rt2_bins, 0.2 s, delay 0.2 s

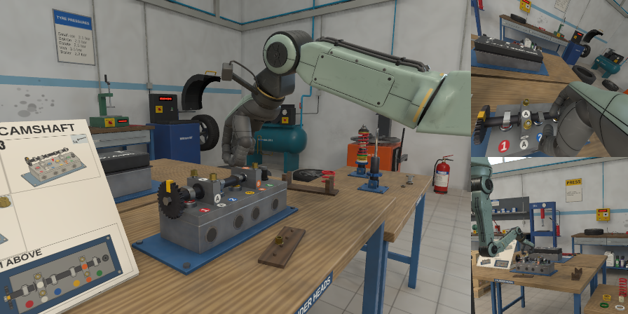R 552 161 1009, 7 23 -97, 96 -27 1, 11, tips 22 35 129, 23 78 131, 8 52 89, -13 48 80. Camera 11 483 1138, 84 -52 -17, -53 -85 -1

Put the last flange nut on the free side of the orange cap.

0 115 115 113 135 125 157 230 128 128 128 128 128 128 128 128 128 128 128 128
